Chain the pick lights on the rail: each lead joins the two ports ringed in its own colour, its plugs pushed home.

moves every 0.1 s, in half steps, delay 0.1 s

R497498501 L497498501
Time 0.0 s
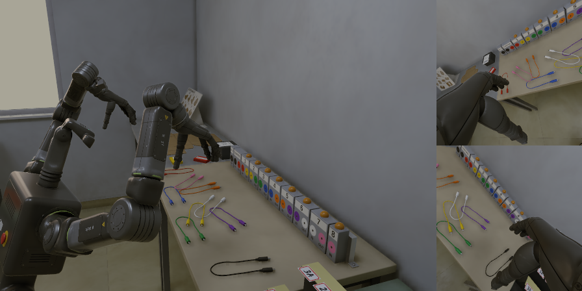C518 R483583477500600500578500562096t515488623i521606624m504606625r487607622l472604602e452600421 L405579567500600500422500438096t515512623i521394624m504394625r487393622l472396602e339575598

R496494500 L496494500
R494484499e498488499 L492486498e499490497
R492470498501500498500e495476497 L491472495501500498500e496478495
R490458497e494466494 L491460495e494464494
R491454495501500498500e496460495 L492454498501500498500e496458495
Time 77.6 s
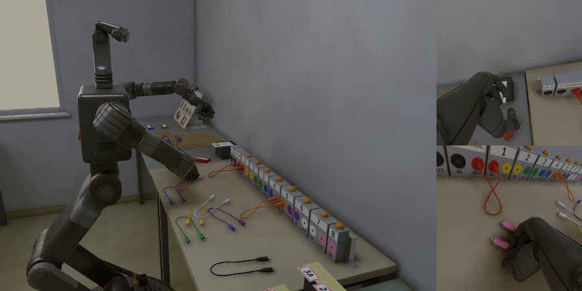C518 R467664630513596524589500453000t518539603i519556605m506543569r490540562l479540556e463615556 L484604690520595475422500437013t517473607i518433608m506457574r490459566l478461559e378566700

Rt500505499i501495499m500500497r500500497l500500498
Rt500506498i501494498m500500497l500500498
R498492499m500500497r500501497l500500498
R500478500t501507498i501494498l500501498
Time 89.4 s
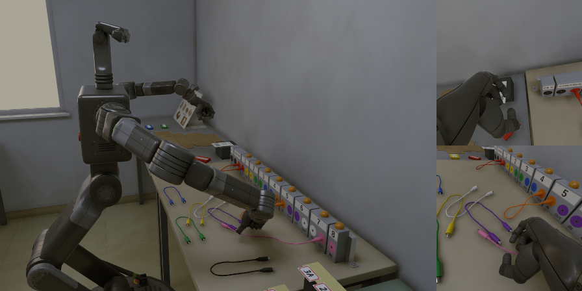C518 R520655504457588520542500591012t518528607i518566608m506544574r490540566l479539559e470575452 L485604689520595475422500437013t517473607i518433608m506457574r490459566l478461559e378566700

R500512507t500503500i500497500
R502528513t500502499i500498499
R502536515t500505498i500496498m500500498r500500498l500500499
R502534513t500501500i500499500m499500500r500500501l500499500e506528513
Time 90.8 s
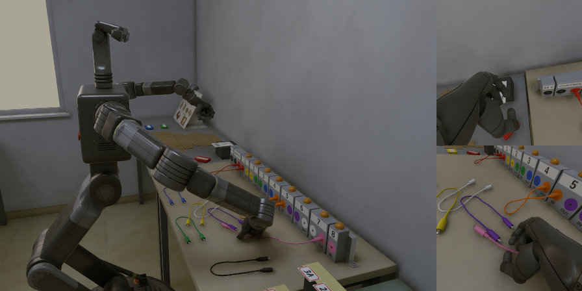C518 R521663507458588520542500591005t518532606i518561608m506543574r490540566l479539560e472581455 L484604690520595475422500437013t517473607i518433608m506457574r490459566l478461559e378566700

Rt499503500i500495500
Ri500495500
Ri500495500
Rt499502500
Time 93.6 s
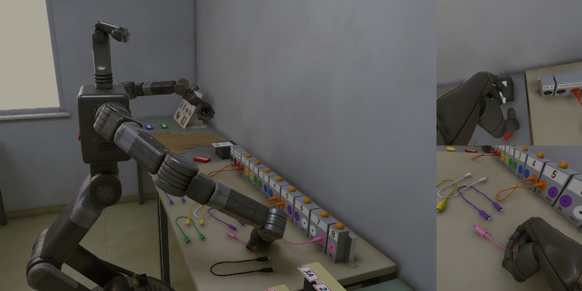C518 R527663491458588520542500591000t518538606i519551608m506545563r490543556l478542551e473586457 L484604690520595475422500437013t517473607i518433608m506457574r490459566l478461559e378566700

hold
R499500497i502493495
R499498497t500504497i500498497m500500502r500499502l500499501
R499496497t500496500i499508499m500499504r500499504l501497503
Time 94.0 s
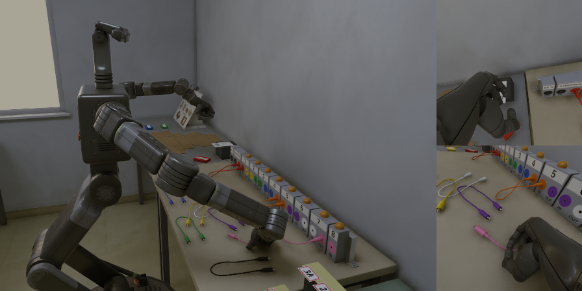C518 R527663491457588520542500591000t518538606i519551608m506545563r490543556l478542551e473586457 L484604690520595475422500437013t517473607i518433608m506457574r490459566l478461559e378566700

R500490500t500490501i499514500m500499509r500497507l501498507
R499474502t500489503i498513501m500499505r500498507
R499456502t500493502m500500503l500500504
R500442500t500498499m500500504
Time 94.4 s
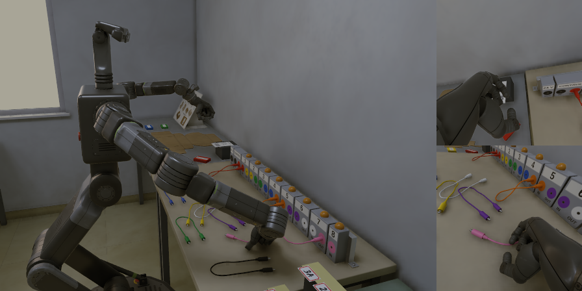C518 R527661491457588520542500591010t518529608i518565608m506543570r490540564l479539558e472585456 L485604689520595475422500437013t517473607i518433608m506457574r490459566l478461559e378566700

R498440499r500500502l500500501
R498456499
hold
hold
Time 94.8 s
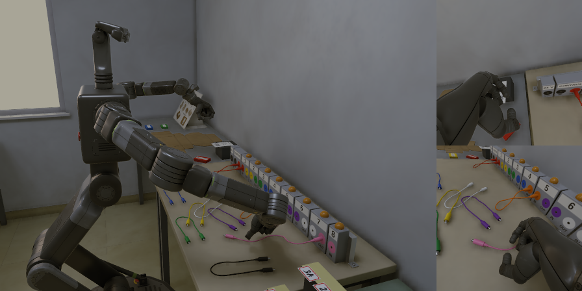C518 R527651491458588520542500591011t518528606i517566608m506543574r490540566l478539559e470580452 L484604689520595475422500437013t517473607i518433608m506457574r490459566l478461559e378566700

hold
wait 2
R487484506
R474476512
R450488521
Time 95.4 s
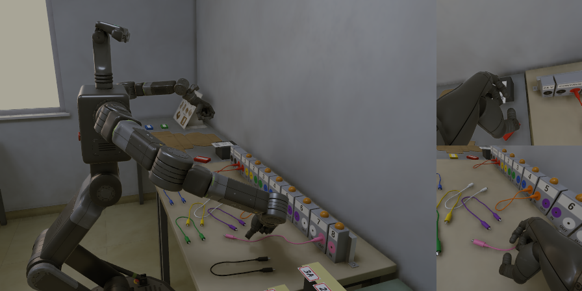C518 R526651491457588520542500591011t518528606i517566608m506543574r490540566l478539559e469579452 L485604689520595475422500437013t517473607i518433608m506457574r490459566l478461559e378566700

R433514525500498500500
R441532521
R465536512
R487524506
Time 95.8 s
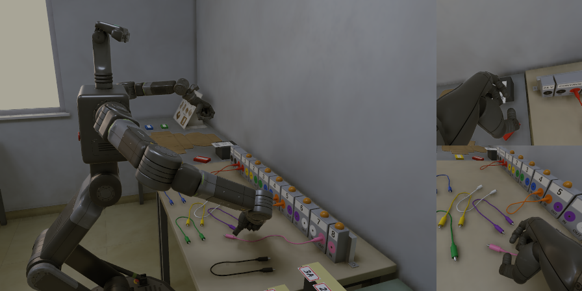C518 R516652495457588519541500591011t518528606i517566608m506543574r490540566l479539559e463577446 L484604689520595475422500437013t517473607i518433608m506457574r490459566l478461559e378566700

R495510504
hold
hold
hold
R500514507i500499499
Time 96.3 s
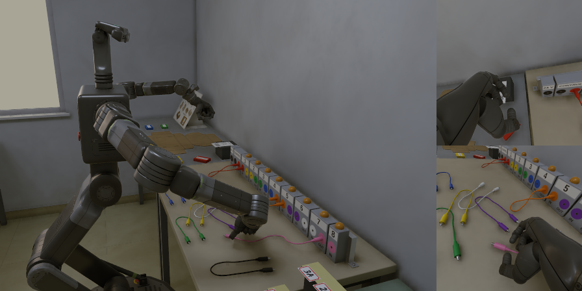C518 R514655496457588519541500591011t518528606i517566608m506543574r490540566l479539559e462578446 L484604689520595475422500437013t517473607i518433608m506457574r490459566l478461559e378566700

R502530515t500503499i501497498m500500499r500500499
R503538518t500502500i500498500m500500501r500501500e520514517
R503534514i500499500m499500500
R500526507t500503499i500497499m500500498r500500498l500500498
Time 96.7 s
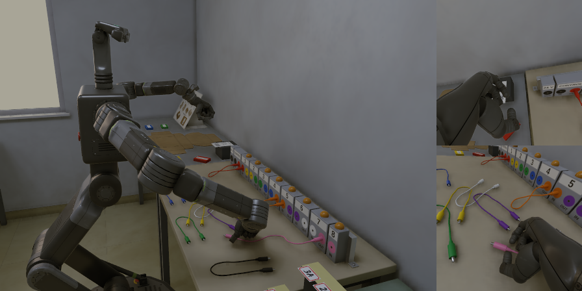C518 R515661498457588519541500591008t518530606i518564607m506543574r490540566l479539559e464580448 L484604689520595475422500437013t517473607i518433608m506457574r490459566l478461559e378566700

R498518503t500499500i500500501m500501500r500499500l501500500
R498508499t500501500i500497500m501500500r500500499
Rt500504499i501495499m500500498r500501498l500500498
Rt500507498i501494498m500500497r500500497l500500497
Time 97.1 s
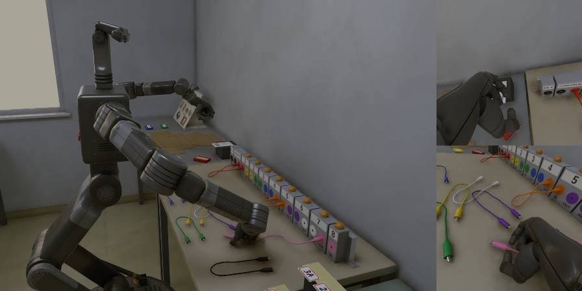C518 R515664499457588519541500591006t518532605i518562607m507544573r490540565l479539559e466581449 L484604689520595475422500437013t517473607i518433608m506457574r490459566l478461559e378566700

Rt500507498i501494498m500500497r500500497
Rt500503500i500497500m500500497r500500497l501501498
Rt500500501i500500501m500500497r500500497l501501498
Rt500502500i500498500m500500497r500500497l500501498
